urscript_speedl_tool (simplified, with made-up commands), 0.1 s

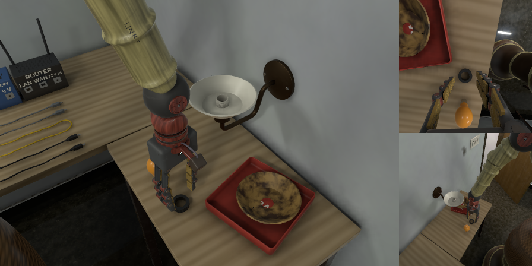R -76 604 450, -1 100 -1, -74 -1 -67, 60. Camera 662, -3 68 73, 100 5 0

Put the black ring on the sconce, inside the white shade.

speedl(in_tool([0.001, 0.006, 0.004, 0.00, 0.00, 0.00]), a=5)
rq_move(140)
